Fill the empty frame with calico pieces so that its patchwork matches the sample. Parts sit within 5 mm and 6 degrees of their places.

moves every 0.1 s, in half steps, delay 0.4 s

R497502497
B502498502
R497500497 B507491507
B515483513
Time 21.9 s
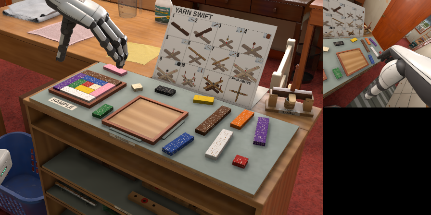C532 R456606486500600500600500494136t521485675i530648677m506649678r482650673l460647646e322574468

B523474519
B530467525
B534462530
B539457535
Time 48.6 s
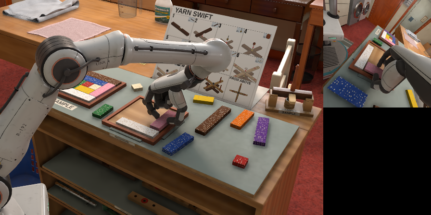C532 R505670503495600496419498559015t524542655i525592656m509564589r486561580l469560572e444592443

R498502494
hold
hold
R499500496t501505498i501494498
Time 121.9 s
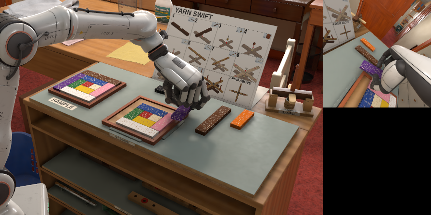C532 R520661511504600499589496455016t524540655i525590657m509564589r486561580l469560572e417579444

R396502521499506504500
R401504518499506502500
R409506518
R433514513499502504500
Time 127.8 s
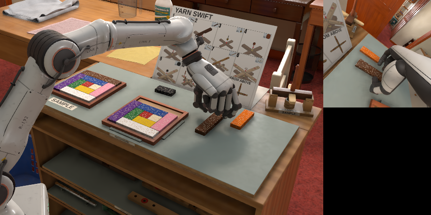C532 R547668513502600498582497443031t523530657i523603659m509562605r486557594l470556584e437593457

R498524492499502498500t502511498i502489498
R498512494i501490500
R497504497t500506500i500495500
Rt499496500i500499500
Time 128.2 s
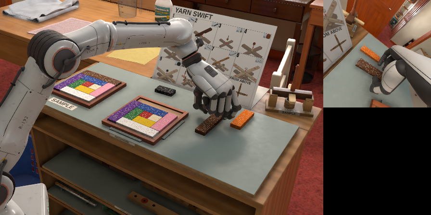C532 R547671513502600498582497443026t523533656i523600657m509562605r486557594l470556584e437593457

R497504497t499499498i500497498m500500499r500500498l500500499
Rt500502498i501494497m500500495r500500496l500500496
Rt500501499i500497499r500500496
Rt501504499i501495499m500500495r500500496l501501496
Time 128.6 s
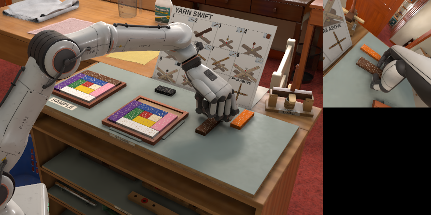C532 R547673512503600498581496442014t524541656i524591657m509562605r486557594l470556584e437593457

Rt501505499i501494499m500500496r500500496l501501497
Rt501506499i501494498m500500496r500501496l501501497
R497500497i501493497m500500496r500501496l500501497
R497488497t501507498m500500496r500501496l500501497
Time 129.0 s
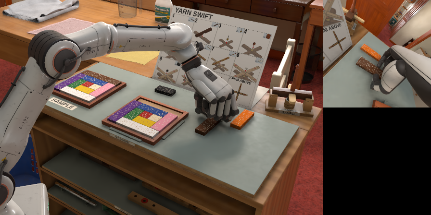C532 R547673512503600498581496442015t524539654i525590656m509562600r486557590l470556581e437593458

R493472498502496499500t501508497i501492497m500501496l500501497
R474454505502478499500t501509497m500501496r499501497l500501497
R454446512500456500500
R439456518500440500500i501492497m500501497r500502498l500501498
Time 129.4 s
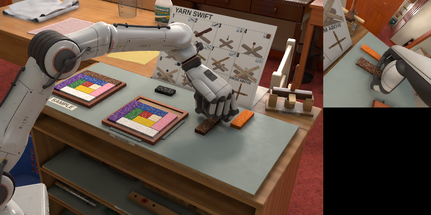C532 R547673512503600498581496442015t524539655i525590657m509562595r486558585l470558577e437593458

R433476522500432500500
R431490522500430500500r500502498
R435496521502430499500
R437500521502432501500
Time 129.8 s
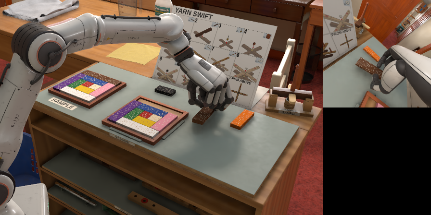C532 R541663515503600498592496462016t524539655i525590657m509563591r486558582l469559573e430587452

R439500518503434503500
R442500517503438503500
R446500516502442501500
R447502518502446501500
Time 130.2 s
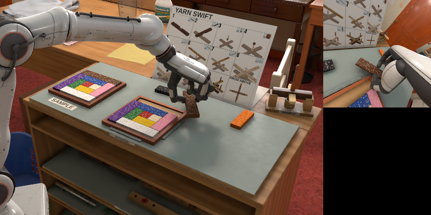C532 R526661520504600499599496514016t524539655i525590657m509564589r486560580l469560572e416578440

R442502522504446501500
R436504523505446503500
R444508517503458503500
R462516512503474503500
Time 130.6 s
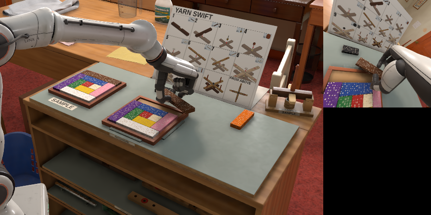C532 R514661525504600500582497557016t524539655i525590657m509564589r486560580l469560572e409575433

R479516506503486503500
R492512500
R499506496
R499504496
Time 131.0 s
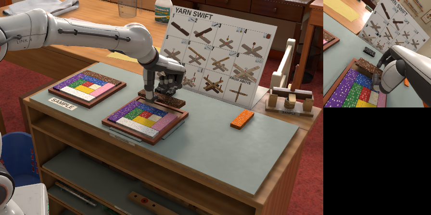C532 R502662530503600502559497581016t524539655i525590657m509564589r486560580l469560572e406574430

hold
hold
hold
R501506496504498507500
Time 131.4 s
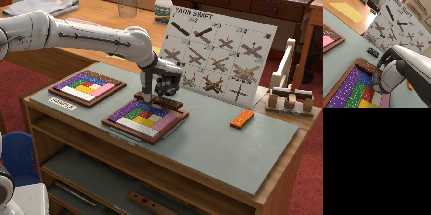C532 R500665530502600503555497583016t524539655i525590657m509564589r486560580l469560572e407574430

R501508496507498513500
R502512493509498510500
R500512494506498507500
R498514494503500505500
R498512494503500505500
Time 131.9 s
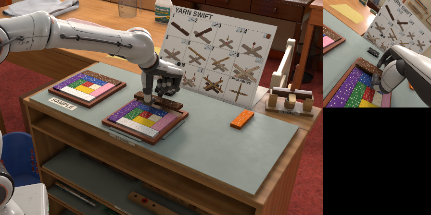C532 R500666530498600504555497583016t524539655i525590657m509564589r486560580l469560572e407574430

R500508492
R504506493498500501500
R501506498485500504500
R501506502475500507500t500509496i502491496r499501499
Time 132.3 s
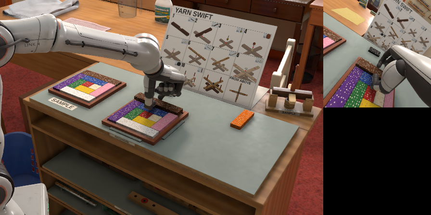C532 R500668530493599508555497584016t524539655i525590657m509564589r486560580l469560572e410575431

R500504500480500503500
R497502497
R497500495
hold
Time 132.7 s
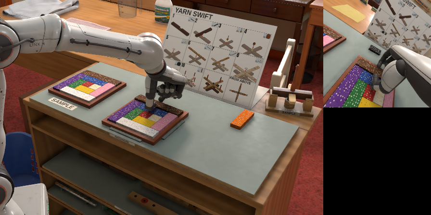C532 R501670529490599501554504584016t524539655i525590657m509564589r486561580l469560572e412576433

hold
R497500497t500504498i501495498
Rt499500500i500499500
Rt500499500i500501500
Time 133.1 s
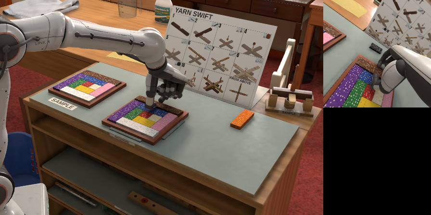C532 R501670529489599495554510583016t525540655i525590657m509564589r485561579l469560572e414576435

R497496497t500498500i500502500
R497484497t500497500i500503500
R499466498t499495500i499506500m500499503r500499502l500499502
R501440496t498491504i498510500m500499508r501496505l501497504
R504416491501500498500t496488513i497512509m500499508r500497509l501497508
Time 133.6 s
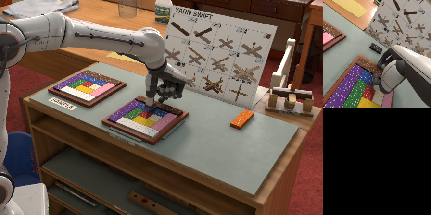C532 R501670529489599495554510583017t524539655i525591657m509564589r485561579l469560572e414576435

R514404484502500493500t497492510m500500509r500500506l501499504
R525404477504500493500t496498504i498506507m500500508r500500504l500500502
R541414467504500493500t497501500m500499507r500500503l500500502
R557428456502498491500t498500500l500500504
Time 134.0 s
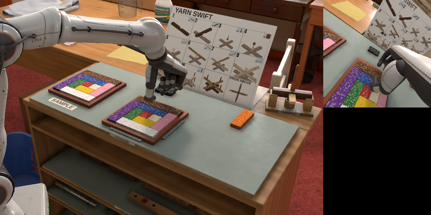C532 R501660529490599496554509583028t523532657i524599658m509563595r486558583l469557575e412576434

R567444449502498493500t500499501m500500502r500500503l501500502
R567460449503500495500t503499500r500500503l501500502
R555476459t503499500l501500502
R536492472501500498500r500499502
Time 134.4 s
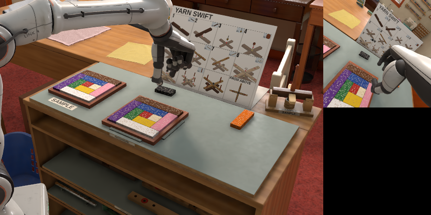C532 R509639524496600499555503584036t519527665i521607667m509562604r486558589l469557580e410575431

R515504486l500499502
R502508493499500498500
R497508497l501499501
hold
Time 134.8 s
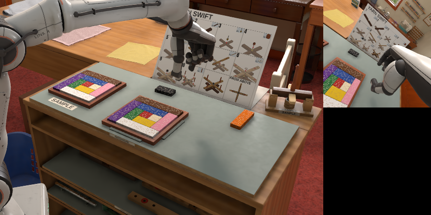C532 R523631515499600500554500584037t521526665i521607667m509562606r486558593l470557583e416576431

hold
hold
hold
hold
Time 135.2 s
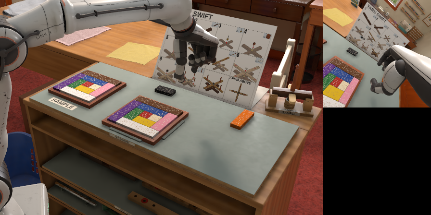C532 R524633514500600500554500584038t521526665i521607667m509562606r486557594l470555585e417576431

hold
hold
hold
hold
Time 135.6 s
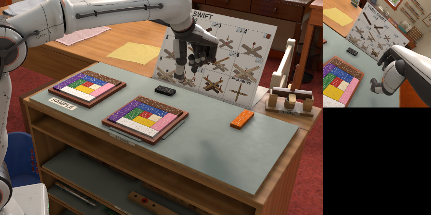C532 R524633514500600500554500584038t521526665i521607667m509562606r486557594l470555585e417576431

hold
hold
hold
hold
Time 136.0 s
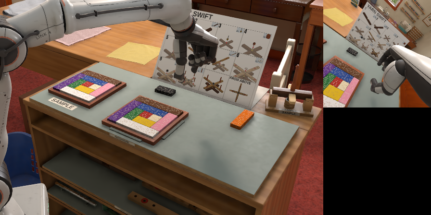C532 R524633514500600500554500584038t521526665i521607667m509562606r486557594l470555585e417576431

done
